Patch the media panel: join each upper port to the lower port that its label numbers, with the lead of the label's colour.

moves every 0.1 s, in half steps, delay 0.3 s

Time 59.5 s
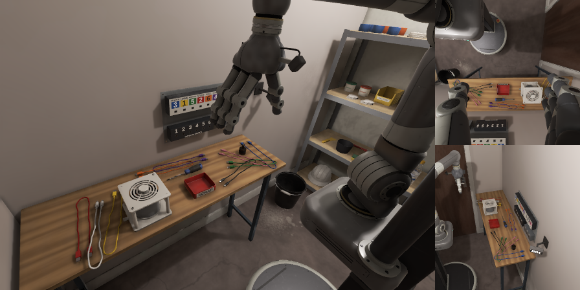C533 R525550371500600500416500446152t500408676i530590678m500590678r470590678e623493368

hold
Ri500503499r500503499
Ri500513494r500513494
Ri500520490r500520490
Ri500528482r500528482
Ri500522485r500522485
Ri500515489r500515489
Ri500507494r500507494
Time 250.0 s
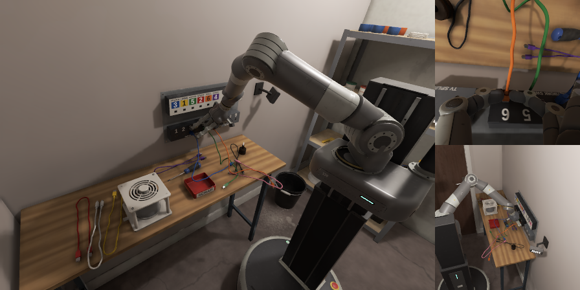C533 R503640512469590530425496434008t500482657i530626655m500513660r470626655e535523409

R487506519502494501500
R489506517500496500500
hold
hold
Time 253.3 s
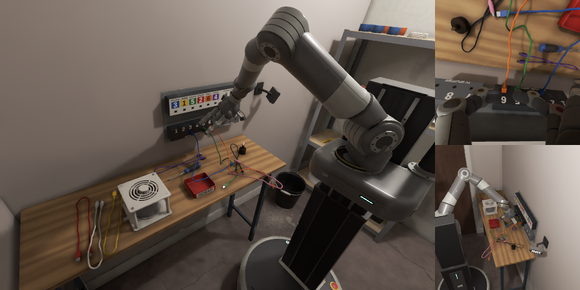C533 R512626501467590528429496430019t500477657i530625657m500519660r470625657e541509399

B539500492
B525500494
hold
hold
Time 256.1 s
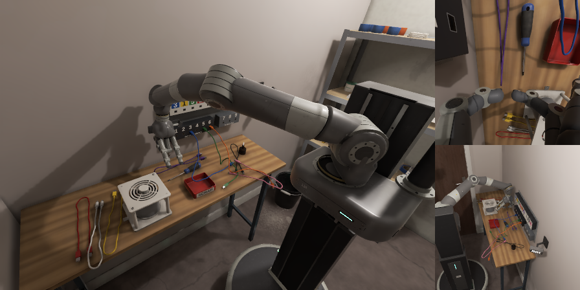C533 R444650458498600493562496421013t500481658i530624657m500517660r470625657e506545394

R498508499501500503500
R500498500
hold
hold
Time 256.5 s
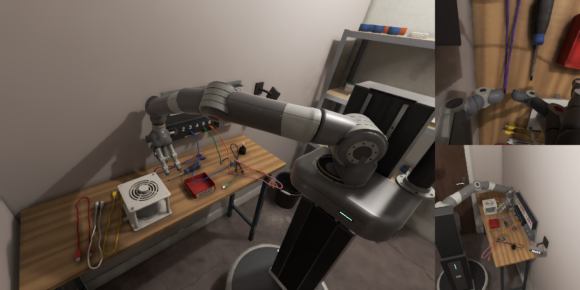C533 R440662460499600493564495423013t500481658i530624657m500517660r470625657e506556399

hold
R501518498
R501538498
R500542500
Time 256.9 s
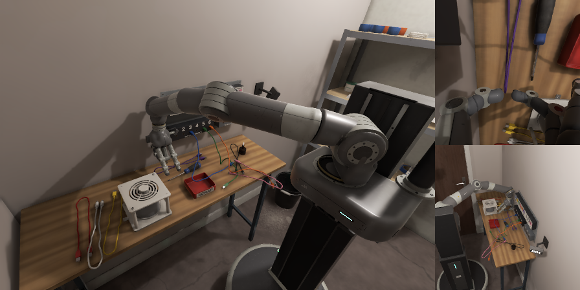C533 R440661460498600493564496423013t500481658i530624657m500517660r470625657e506555399

R498534499
R501528498
R501524498
R500514500
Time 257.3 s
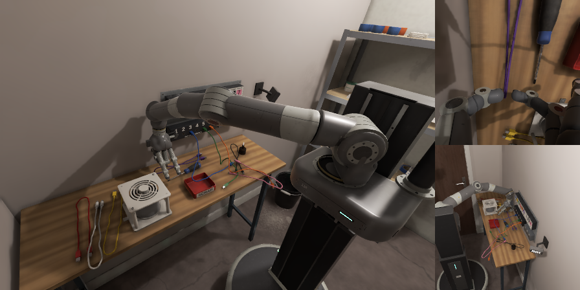C533 R440668459499600493564496423013t500481658i530624657m500517660r470625657e505560400

hold
hold
hold
R500504500
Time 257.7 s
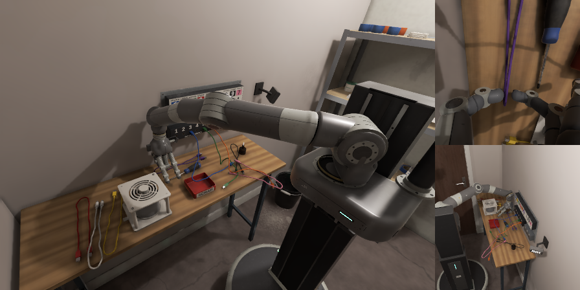C533 R440673459498600493564496423013t500481658i530624657m500517660r470625657e506563401

R499508502
R499508502
hold
hold
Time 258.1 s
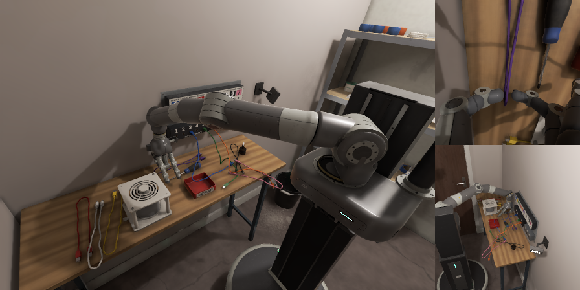C533 R440673459498600493564496423013t500481658i530624657m500517660r470625657e506564401

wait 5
Rt500505500m500495500
hold
Rm500495500
Rt500504500m500495500
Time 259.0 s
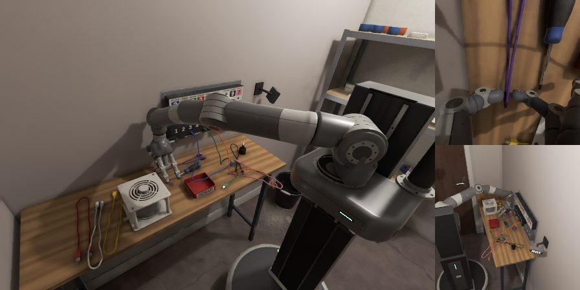C533 R440674459498600493564496423013t500481658i530624657m500517660r470625657e506565401

Rt500504500m500495500
Rt500504500m500495500
Rt500505499m500494499
Rt500504497m500493496r500499501
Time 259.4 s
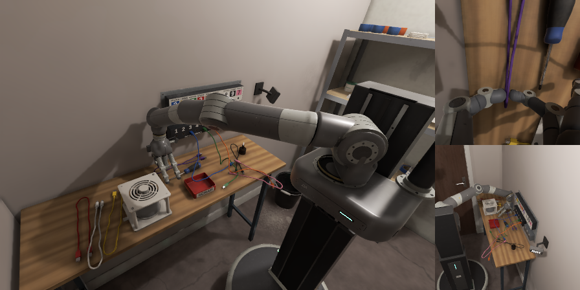C533 R440674459498600493564496423003t500486658i530624657m500512660r470625657e506565401

Rt500512492i500494505m500481487r500496504
Rt500519486i500493506m500471477r500493506
Rt500520486i500493506m500469476r500492507
Ri500492506m500472478r500490508
Ri500492506m500471479r500493505
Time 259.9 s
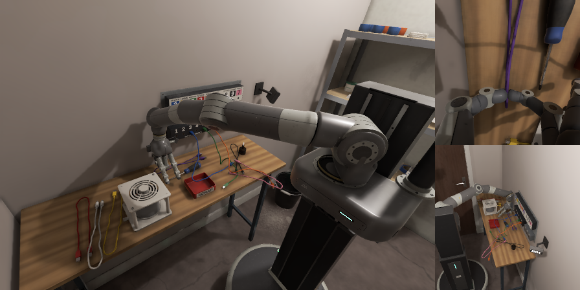C533 R440674459498600493564496423000t500488658i530622659m500509660r470623659e506565401

Ri500492506r500494504
Ri500492505r500496503
R500488500i500492505r500495503
R501470496i500493504
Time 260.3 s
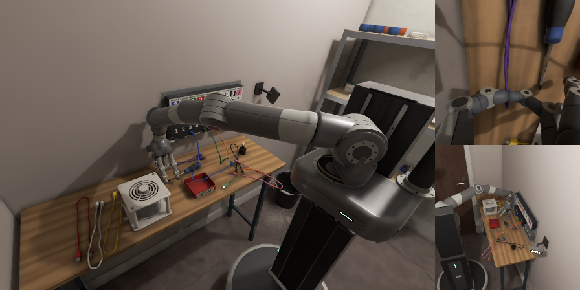C533 R440674459498600493564496423000t500489657i530613667m500507658r470611668e506565401

R500454494i500493504r500498501
R498448493r500497502
R500444494i500496502r500496502
R500436494i500497501r500497502
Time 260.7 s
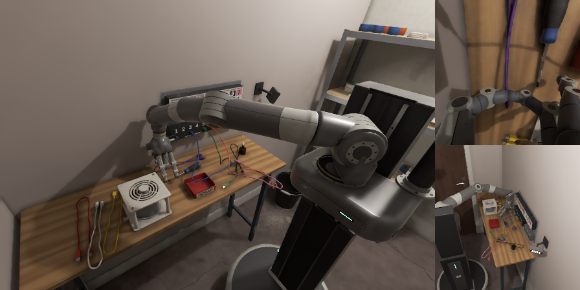C533 R440670459498600493564496423000t500489657i530604672m500507658r470606672e505562400

R498428493
R498424493i500497501r500498501
R498424495i500496501r500499500
R500424496i500497501
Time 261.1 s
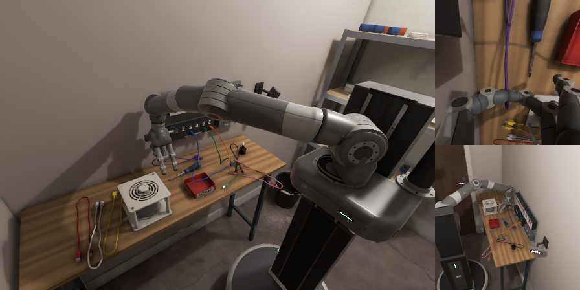C533 R440657458498600493564496423000t500489657i530598675m500507658r470603673e505553397

R502424494r500499500
R500424494r500497501
R500424494r500496502
R500424496r500496502
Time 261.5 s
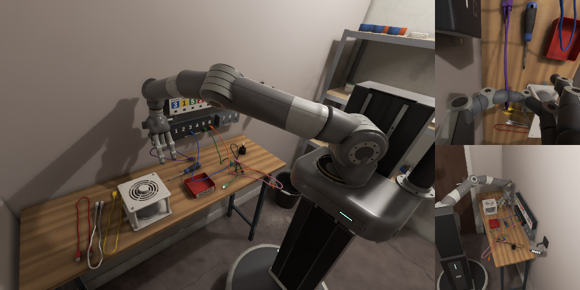C533 R440640457498600493564496423000t500489657i530594676m500507658r470601674e507542394

R500424496r500496501
R501424496
R501424496
R501424498
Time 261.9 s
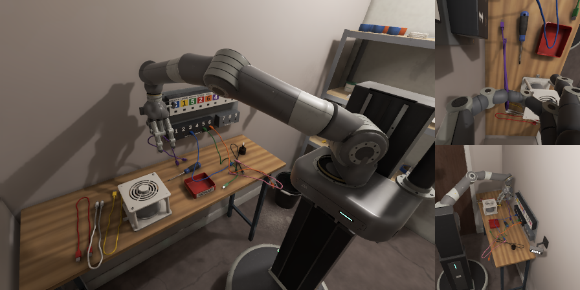C533 R440623455498600493564496423000t500489657i530595676m500507658r470597676e509533392

R501424498
R503424497
R506424496500498500500r500500501
R513424494504494500500
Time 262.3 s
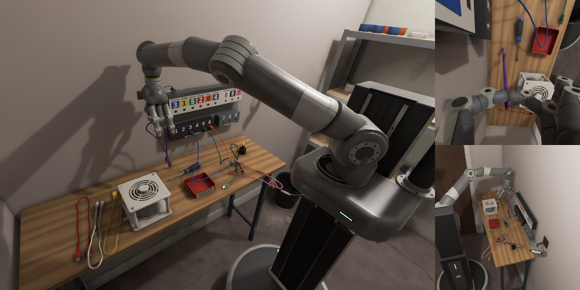C533 R440606455498600493564496423000t500489657i530595676m500507658r470595676e512525392

R524424492509488499500
R537426486513482500500r500499500
R549430482516476502500
R558434481519472501500
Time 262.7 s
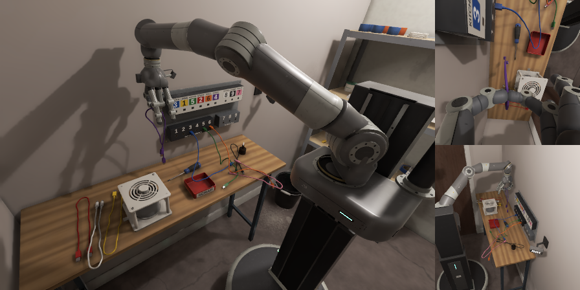C533 R442589454498600496567498425000t500489657i530595676m500507658r470595676e516518391

R562436482521470501500
R562438482522470504500
R563438480521470506500
R563436480521470508500
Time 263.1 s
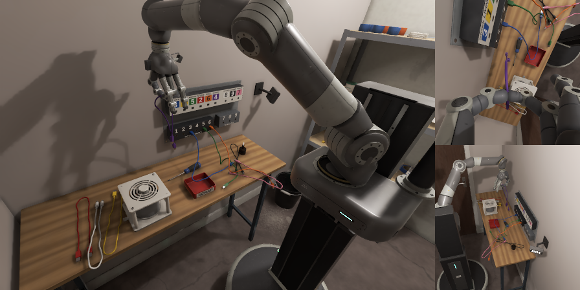C533 R453573450496600508580508440000t500489657i530595676m500507659r470594676e524503377

R557442483519474507500
R547452488515478506500
R531470492511484504500
R512488496
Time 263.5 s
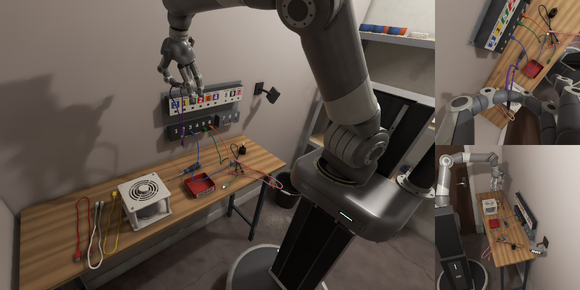C533 R467559447486597522590521462000t500489657i530595676m500507659r470594676e540488361

hold
R497500501
hold
hold
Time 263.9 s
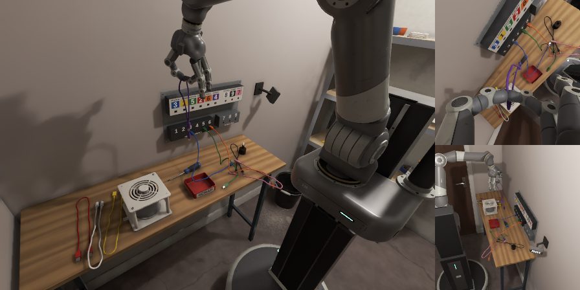C533 R472554445481595526593526473000t500489657i530595676m500507659r470594676e553481355

hold
hold
hold
hold
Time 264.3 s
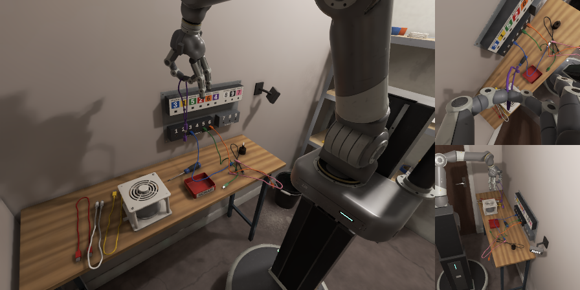C533 R472554445482595527593526472000t500489657i530595676m500507659r470594676e553481355

hold
hold
hold
hold
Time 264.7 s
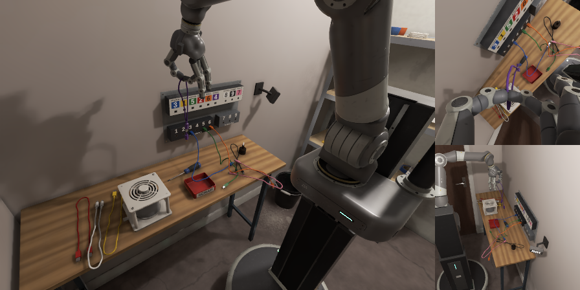C533 R472554445482595526593526472000t500489657i530595676m500507659r470594676e553481355

hold
hold
hold
hold
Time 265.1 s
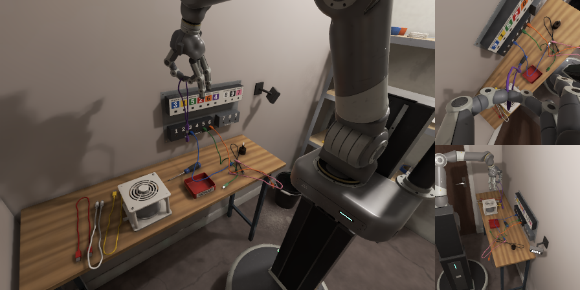C533 R472554445482595526593526472000t500489657i530595676m500507659r470594676e553481355

hold
hold
hold
hold
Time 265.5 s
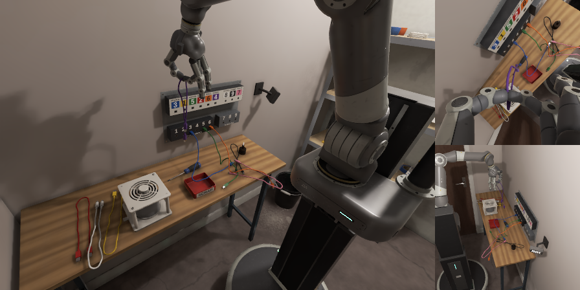C533 R472554445482595526593526472000t500489657i530595676m500507659r470594676e553481355

hold
hold
hold
hold
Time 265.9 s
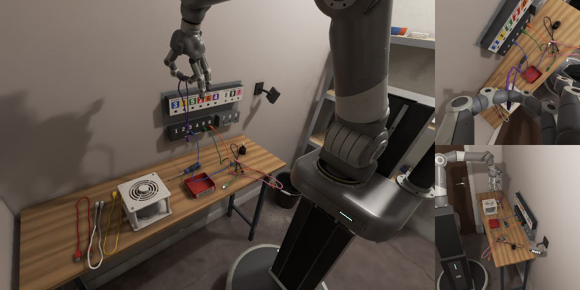C533 R472554445482595526593526472000t500489657i530595676m500507659r470594676e553481355

hold
hold
hold
hold
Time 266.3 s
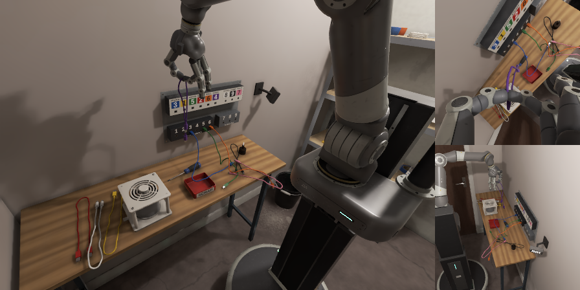C533 R472554445482595526593526472000t500489657i530595676m500507659r470594676e553481355

hold
hold
hold
hold
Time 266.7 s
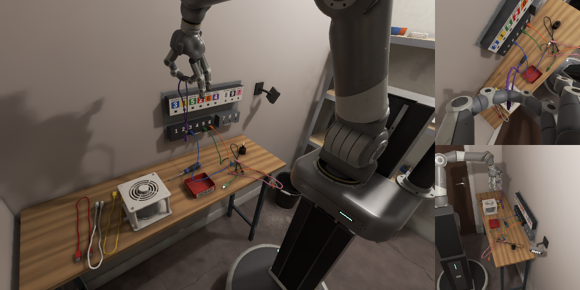C533 R472554445482595526593526472000t500489657i530595676m500507659r470594676e553481355

hold
B496500500
B484500502
B470500505
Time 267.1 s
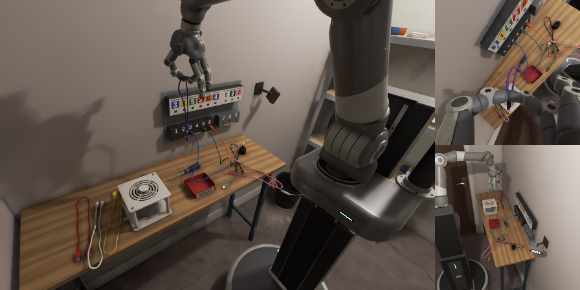C533 R472554445482595526593526472000t500489657i530595676m500507659r470594676e553481355

B457500509
B448499511
B444499511
B444499508
